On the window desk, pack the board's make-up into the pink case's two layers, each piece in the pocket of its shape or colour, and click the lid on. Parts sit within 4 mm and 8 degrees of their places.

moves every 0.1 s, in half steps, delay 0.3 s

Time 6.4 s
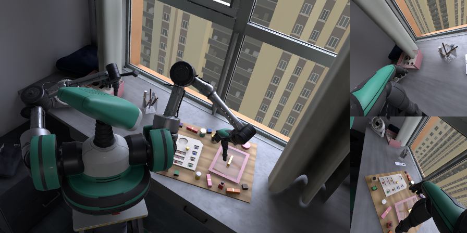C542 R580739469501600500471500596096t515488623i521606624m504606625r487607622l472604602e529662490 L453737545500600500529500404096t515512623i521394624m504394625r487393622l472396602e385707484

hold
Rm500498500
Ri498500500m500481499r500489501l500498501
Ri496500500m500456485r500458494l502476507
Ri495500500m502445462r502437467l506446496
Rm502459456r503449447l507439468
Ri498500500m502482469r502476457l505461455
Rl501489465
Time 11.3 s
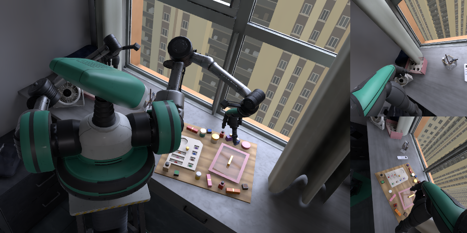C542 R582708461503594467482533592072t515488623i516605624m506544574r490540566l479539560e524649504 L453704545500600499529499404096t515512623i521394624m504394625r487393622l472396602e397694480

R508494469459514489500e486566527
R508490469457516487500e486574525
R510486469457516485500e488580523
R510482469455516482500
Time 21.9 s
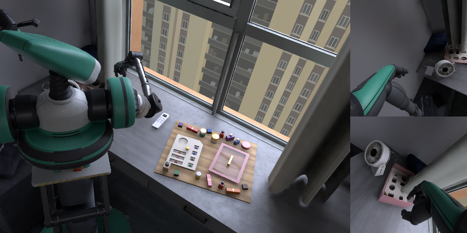C542 R450764611500600500420500561016t515525624i515569625m507543574r490541566l479539559e496729523 L347689539501600501542500409096t515512623i521394624m504394625r487393622l472396602e302678459

R489548509502488500500i499500501 L419518458500496500500
R496526502 L440522467500496500500
R500510500 L462524479
L483518491500498500500
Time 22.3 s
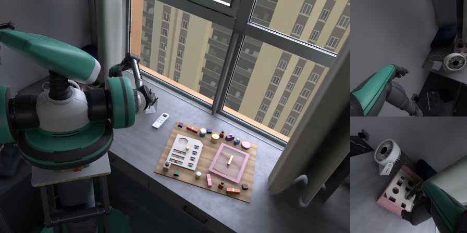C542 R444775617500600500410501544018t515524624i516570625m506543574r490541566l479539559e486725528 L328691529500600500545499411096t515512623i521394624m504394625r487393622l472396602e298681441

hold
hold
hold
hold
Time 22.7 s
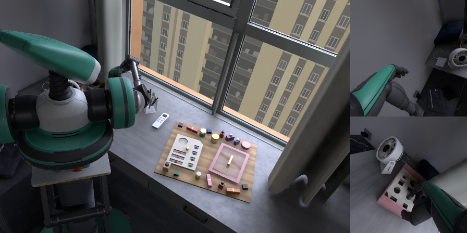C542 R443778617500600500410500543018t515524624i515571626m506543574r490541566l479539559e486725528 L321695525500600500546500411096t515512623i521394624m504394625r487393622l472396602e297682434

R500512498
R498526498
R496540496
R498542498
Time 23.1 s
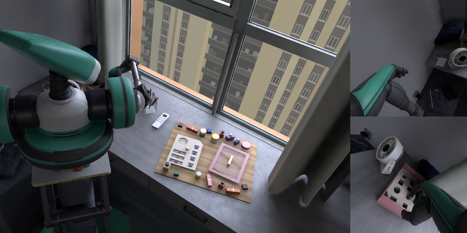C542 R443778617500600500410500543018t515524624i515571626m506543574r490541566l479539559e486725528 L321695525500600500546500411096t515512623i521394624m504394625r487393622l472396602e297682434

R500542498
R500532500500500502500
R500520500
R500506500
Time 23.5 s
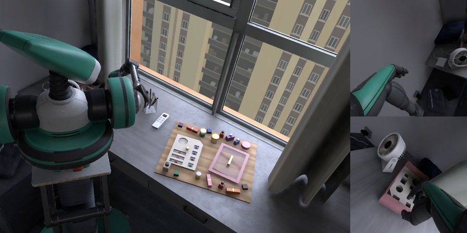C542 R443786616500600500410500543018t515524624i515571626m506543574r490541566l479539559e483726528 L321695525500600500546500411096t515512623i521394624m504394625r487393622l472396602e297682434

hold
hold
hold
R502500500t500504500i500493499
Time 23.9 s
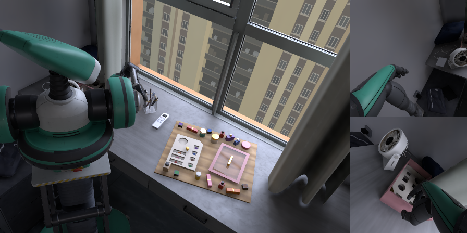C542 R443789616500600500410500543018t515524624i515571626m506543574r490541566l479539559e482725528 L321695525500600500546500411096t515512623i521394624m504394625r487393622l472396602e297682434

hold
R502498500i500494500
Rt500503500i500496500
Rt500503500i501496500
Ri501494500
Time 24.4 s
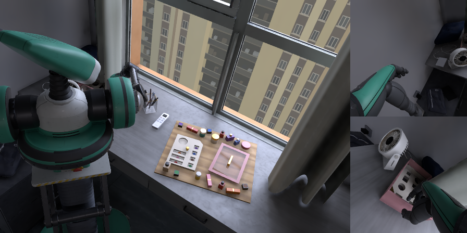C542 R443789616500600500410500543012t515527624i515565625m506543574r490541566l479539559e482725528 L321695525500600500546500411096t515512623i521394624m504394625r487393622l472396602e297682434

Rt500503500
Rt500503500i500495500
Rt499503500i500495500
Rt499503500i500495500
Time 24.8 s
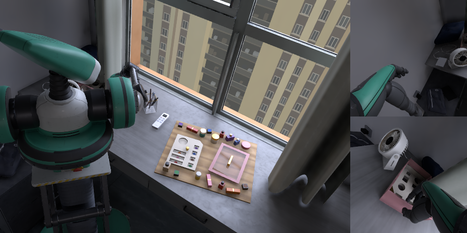C542 R443789616500600500410500543006t515530624i516559626m506543574r490541566l479539559e482725528 L321695525500600500546500411096t515512623i521394624m504394625r487393622l472396602e297682434

Rt500504501i501495500
Ri500497500
Rt500505500i500499499
R502500498t500506499
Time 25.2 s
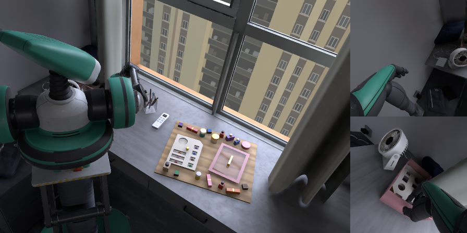C542 R443789616500600500410500543000t515534624i516555626m506543574r490541566l479539559e482725528 L321695525500600500546500411096t515512623i521394624m504394625r487393622l472396602e297682434

R504500496t500506499
R506500494t500504499i501494498
R511500493t501509497i502486496m500500498r500500498l500501499
R513502493t502515494i504479492m500500497r500500497l501500497
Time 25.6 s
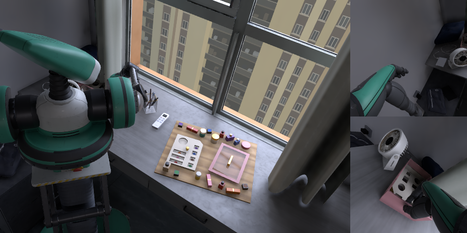C542 R443789616500600500410500543000t515538625i516554626m506543574r490541566l479539559e482726528 L321695525500600500546500411096t515512623i521394624m504394625r487393622l472396602e297682434

R511500493t502516493i504479491m500500497l501500497
Rm500500497r500500497l501501497
Ri504480492m500500497r500500497l501501498
Rt502516494m500500497l500500498
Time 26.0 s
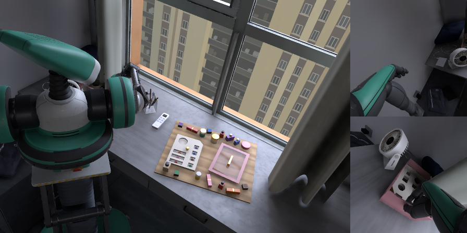C542 R444789615499600500410499543000t515540624i516553626m506543572r490540563l479539557e484727527 L321695525500600500546500411096t515512623i521394624m504394625r487393622l472396602e297682434

Rm500500497r500500497l500500498
R506500496
R515500489m500500497r500501497l500501498
R526500480500502498500
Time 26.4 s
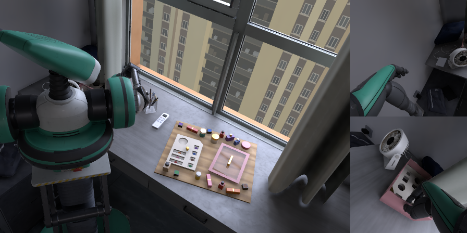C542 R444789615499600500410499543000t515539624i516553626m506544568r490540560l479540554e484727527 L321695525500600500546500411096t515512623i521394624m504394625r487393622l472396602e297682434

R534500471500504498500m500500497r500501498l500501498
R541500461500506500500
R548498452498506500500
R551498444498506500500t502515495m500501499r500501499l500501499
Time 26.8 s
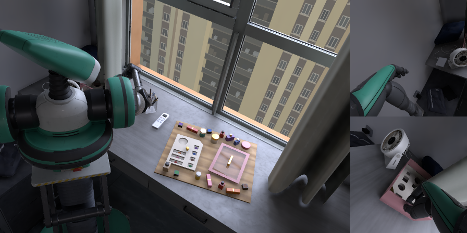C542 R448789612500600501410500544000t515540624i516553626m506544565r490541557l478541552e489731523 L321695526500600500546500411096t515512623i521394624m504394625r487393622l472396602e297682434

R549498440498508500500
R543498437500508500500
R539498433500506500500
R537500431498506500500
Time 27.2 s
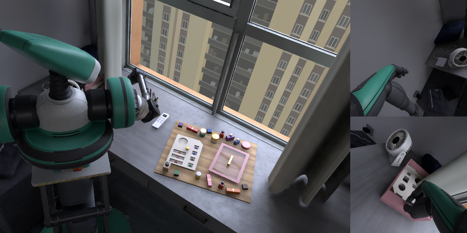C542 R457789602500600500413500548000t515539624i516553626m506544563r490542556l478542551e501737513 L321695526500600500546500411096t515512623i521394624m504394625r487393622l472396602e297682434

R535498431498506500500
R533498430498506500500
R532498428498506500500
R530500428498506500500
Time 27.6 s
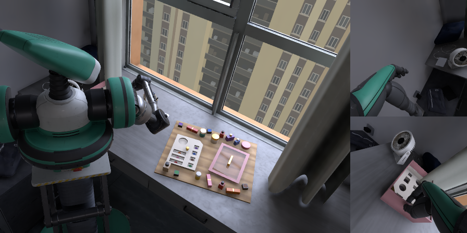C542 R464789590500600501415499553000t515539624i516553626m506545563r490542556l478542550e512740500 L321695526500600500546500411096t515512623i521394624m504394625r487393622l472396602e297682434

R528500426498506500500
R526498426498506500500
R526498426498506500500
R526500426
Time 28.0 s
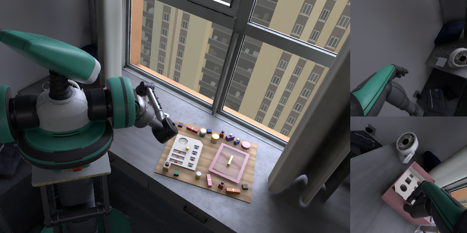C542 R470789576500600501418499557000t515540624i516553626m506545563r490542556l478542550e521740486 L321695526500600500546500411096t515512623i521394624m504394625r487393622l472396602e297682434

R528500428500504500500
R528500428498506500500
R528500428498506500500
R526500426498504500500
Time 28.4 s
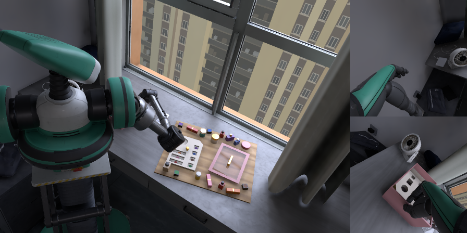C542 R475789562500600501420499560000t516539624i516553626m506545563r490542556l478542550e527737472 L321695526500600500546500411096t515512623i521394624m504394625r487393622l472396602e297682434

R528500426498504500500
R528500430498504500500
R527500432498504500500
R525500440498504500500t499515494i504479491r499501500
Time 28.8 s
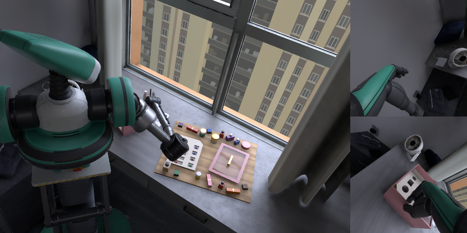C542 R481789548500600500423499563000t516539624i516553626m506545563r490542556l478542550e530734457 L321695526500600500546500411096t515512623i521394624m504394625r487393622l472396602e297682434

R522500450
R519500459500502498500
R517500467
R512500475500502500500
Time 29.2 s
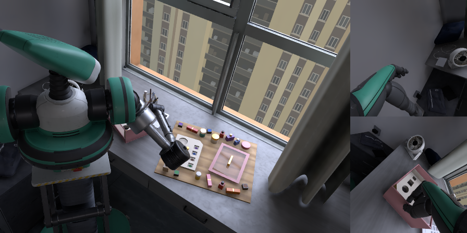C542 R486789537499600500425500566000t516540624i516553626m506545563r490543556l478542550e529730444 L321695525500600500546500411096t515512623i521394624m504394625r487393622l472396602e297682434

hold
R502500494498500500500
hold
hold
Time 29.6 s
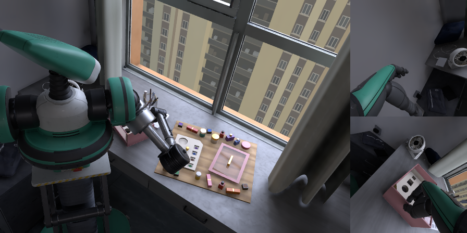C542 R488789532500600501426499567000t516540624i516554626m506545563r490543556l478542550e528727438 L321695525500600500546500411096t515512623i521394624m504394625r487393622l472396602e297682434

Rt499511496i503483494
Rt500504499i501494498
Rt500499500i500501500
Rt500499500i500501500
Rt500498500i500502500
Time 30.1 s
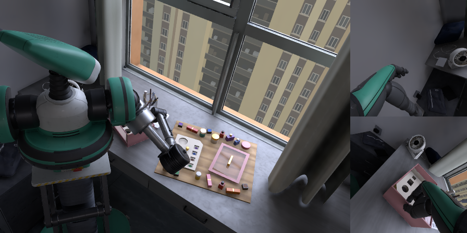C542 R488789532500600500425500567000t516539624i516554626m506545563r490543556l478542550e529727438 L321695525500600500546500411096t515512623i521394624m504394625r487393622l472396602e297682434

Rt500498500i499505501
Rt500494499i499508499m500500502r500499501l500499501
Rt500491500i499512498m500499506r500500503l501497503
Rt499494500m500499506r500498506l500499504
Ri499505499m500500504r500499503l501498504
Rm500501504r501497504l501499505
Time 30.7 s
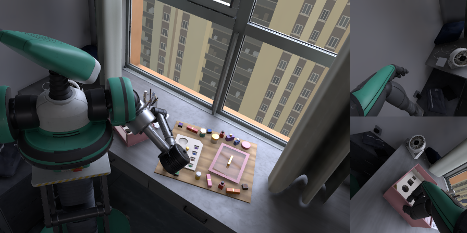C542 R489789532500600500425500566002t516534624i516558627m506545564r490542557l478541551e529727438 L321695525500600500546500411096t515512623i521394624m504394625r487393622l472396602e297682434

Ri500498501m500500502r500498503
Rm500500502r500499503l500500503
Rm500500502r500500502l500500502
R500496500m500500502
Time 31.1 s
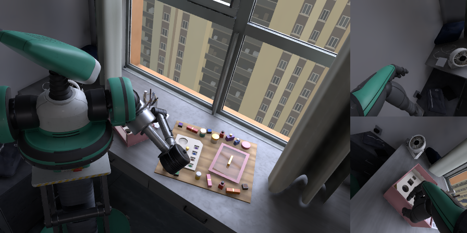C542 R488789532500600500425500566010t515530624i515566625m506544571r490540562l479539557e529727438 L321695525500600500546500411096t515512623i521394624m504394625r487393622l472396602e297682434

R500484500m500500502r500501502
R500466500m500500502
R502444502
R503426508
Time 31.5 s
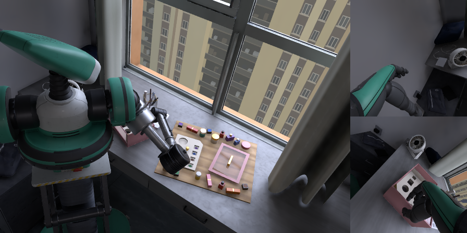C542 R488789532500600500425500566009t515530624i515565626m506544573r490540565l479539559e529727438 L321695525500600500546500411096t515512623i521394624m504394625r487393622l472396602e297682434

R509414515
R514408523
R520414530
R520428532
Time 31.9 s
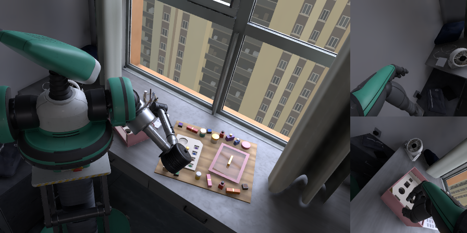C542 R489777533500600500425500566009t515530624i515564626m506544574r490540566l479539559e531725439 L321695525500600500546500411096t515512623i521394624m504394625r487393622l472396602e297682434

R518448527
R514466521
R509484513
hold
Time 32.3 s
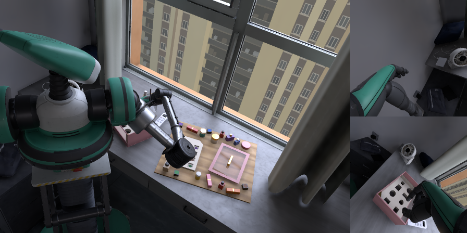C542 R493761538500600500425500567009t515530624i515564626m506544574r490540566l479539559e535724446 L321695525500600500546500411096t515512623i521394624m504394625r487393622l472396602e297682434

hold
hold
B498498496
B493492485
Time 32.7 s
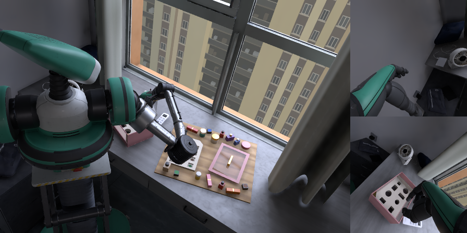C542 R494758541500600500425500566009t515530624i515564626m506544574r490540566l479539559e536723448 L321695525500600500546500411096t515512623i521394624m504394625r487393622l472396602e297682434

B485484470
R508500497 B478477456
L514494495500500502500 B473472446
B471470442
B472471443
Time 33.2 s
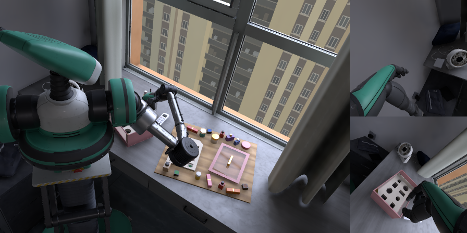C542 R503757535501600499429501571009t515530624i515564626m506544574r490540566l479539559e542723437 L329696529501600500541499409096t515512623i521394624m504394625r487393622l472396602e303682440

B476475451
L490502501 B482481463
B490490479
hold
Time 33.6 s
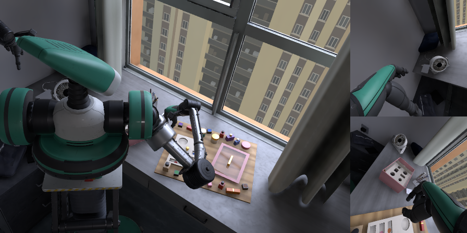C542 R532758513500600500441500581009t515530624i515564626m506544574r490540566l479539559e553723411 L360694534500600500526500404096t515512623i521394624m504394625r487393622l472396602e318682451

hold
hold
hold
hold
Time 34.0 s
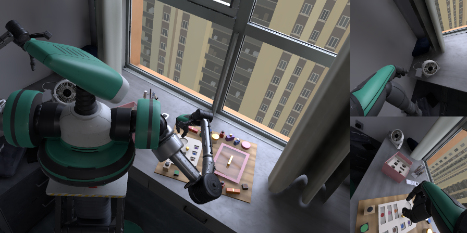C542 R539758505500600500445500584009t515530624i515564626m506544574r490540566l479539559e555723405 L368694535500600500521500402096t515512623i521394624m504394625r487393622l472396602e321682454

hold
hold
hold
hold
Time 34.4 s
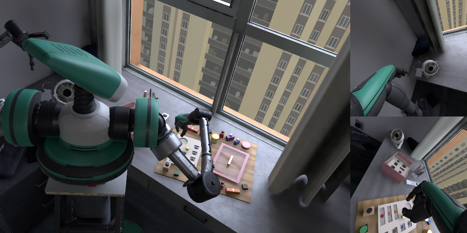C542 R539758505500600500445500584009t515530624i515564626m506544574r490540566l479539559e555723405 L368695536500600500521500402096t515512623i521394624m504394625r487393622l472396602e321682454

L500500500
R498502496t500497500i500503500
R493508485498504504500t500494500i500505500
R484522473495506508500
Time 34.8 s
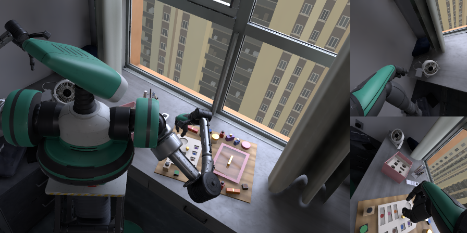C542 R539758505500600500445500584009t515530624i515564626m506544574r490540566l479539559e555723405 L367695536500600500521500402096t515512623i521394624m504394625r487393622l472396602e321682454

R475542460493510512500e453524464
R468562453491510515500e435534459
R464580451491512517500
R468590453493510515500
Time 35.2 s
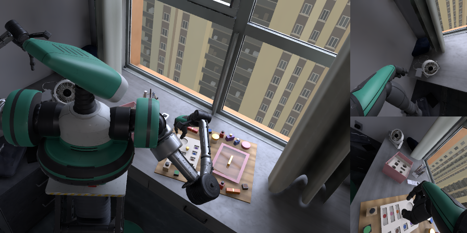C542 R537761502497600498448500585017t515524624i515569626m506544575r490540566l479539559e550725400 L368695536500600500521500402096t515512623i521394624m504394625r487393622l472396602e321682454

R477592462495508512500
R486586475495506508500
R493568487
R496548494
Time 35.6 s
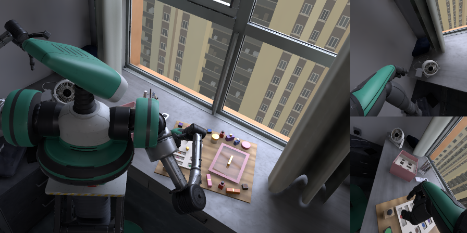C542 R530777492485599493454500589017t515524624i515569626m506544575r490540566l479539559e538729392 L368695535500600500521500402096t515512623i521394624m504394625r487393622l472396602e321682454

R498524498
hold
hold
hold
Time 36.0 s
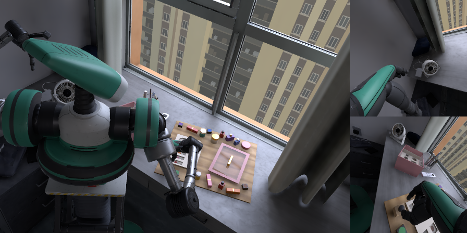C542 R528789489483598491456500590017t515524624i515569626m506544575r490540566l479539559e535730392 L368695536500600500521500402096t515512623i521394624m504394625r487393622l472396602e321682454

hold
R500514500500502500500
R500530498
R500540498500502502500
R500536498
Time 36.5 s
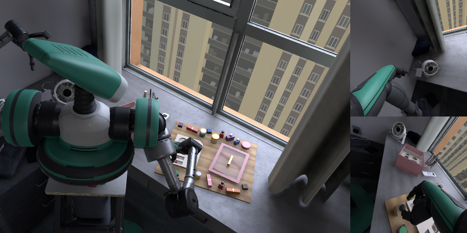C542 R528790489483598492456500590017t515524624i515569626m506544575r490540566l479539559e535730392 L368695536500600500521500402096t515512623i521394624m504394625r487393622l472396602e321682454

R500522500
R500508500
hold
hold
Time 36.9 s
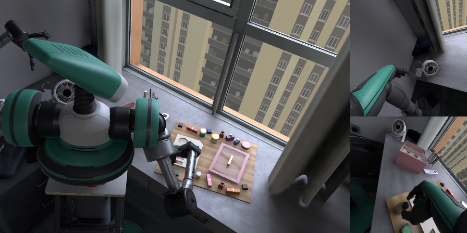C542 R528797489482598492457500590017t515524624i515569626m506544575r490540566l479539559e534732393 L368695536500600500521500402096t515512623i521394624m504394625r487393622l472396602e321682454

Rt500506500i500494500
hold
Ri500494500
Rt500504500i500494500
Rt500504500i500494500
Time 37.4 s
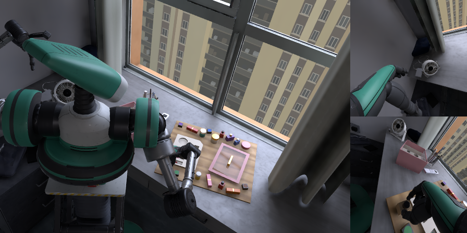C542 R528798489482598492457500590011t515528624i515565626m506544575r490540566l479539559e534732393 L368695536500600500521500402096t515512623i521394624m504394625r487393622l472396602e321682454

Rt500499500i500498499
Rt500504499i501494498m500500499r500500499
Rt501507498i502492497m500500497r500500497l501500497
Rt501508498i501493498
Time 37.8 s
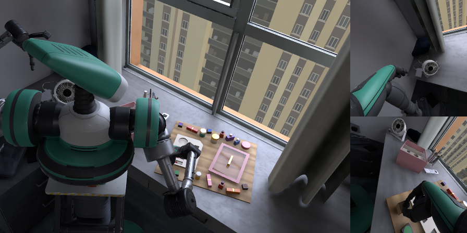C542 R528797489482598492457500590008t515530625i515561626m506544575r490540566l479539559e534732393 L368695536500600500521500402096t515512623i521394624m504394625r487393622l472396602e321682454

Rt501508498i501493498m500500497r500500497
Rm500500497r500500497l501500497
Rm500500497
Rm500500497r500500497
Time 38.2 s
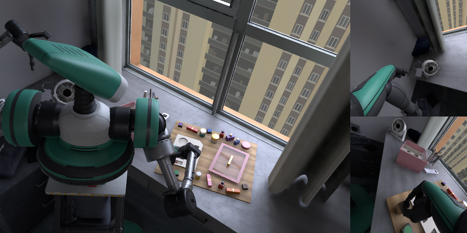C542 R528798489482598492457500590007t515530624i516560625m506544572r490540563l479539557e534732393 L368695536500600500521500402096t515512623i521394624m504394625r487393622l472396602e321682454

Rm500500497r500500497l500501498
hold
Rm500500497r500501498
R500490500
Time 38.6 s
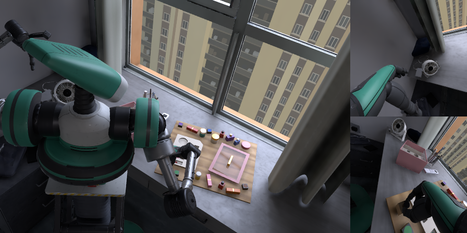C542 R528798489482598492457500590007t515530624i516560625m507544568r490540560l479539554e534732393 L368695536500600500521500402096t515512623i521394624m504394625r487393622l472396602e321682454

R500474500m500500498l500501499
R498454502
R493438508500498500500r499501499
R478432522500492500500
R458436545500482500500
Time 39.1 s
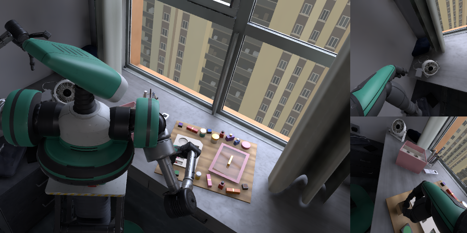C542 R528794489482598492457500590007t515530624i516560625m507544565r490541558l479540552e535731392 L368695536500600500521500402096t515512623i521394624m504394625r487393622l472396602e321682454

R439444565500474500500
R430454579500470500500 L500500502
R423464584500468500500e555530619
R421470584500466500500e546528632
